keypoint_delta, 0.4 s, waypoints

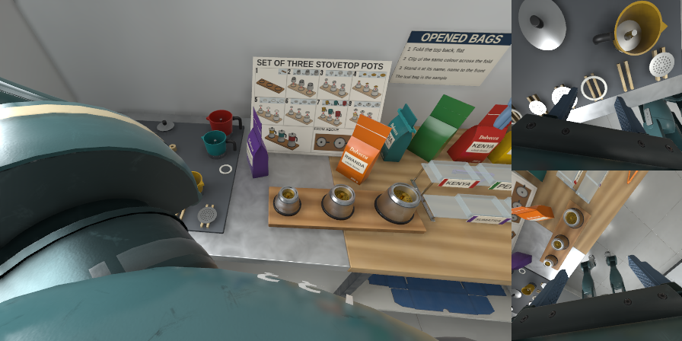R 356 161 199, 0 100 0, 71 0 -71, 110. L -273 459 337, 1 100 2, 78 0 -62, 68. Base. Head 45 47. Camera 537, 0 73 68, 100 0 0

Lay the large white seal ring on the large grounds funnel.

R500500500 L494508498501500501499500499 B500500500
